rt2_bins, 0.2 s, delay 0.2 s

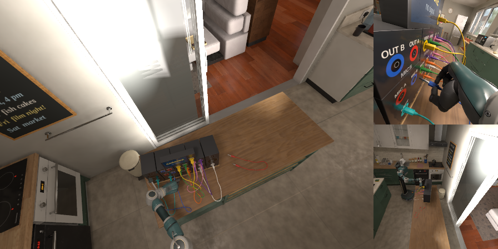R 736 -231 988, 50 -13 -86, 25 -93 28, 2, tips 18 34 107, 18 56 109, 6 46 63, -10 43 56, -22 42 51. Base. Camera 449 -499 2213, 52 14 -84, 4 -99 -14

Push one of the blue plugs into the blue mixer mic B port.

0 128 129 127 125 138 131 255 128 128 128 128 128 128 128 128 128 128 128 128 128 128 128 128 128 128
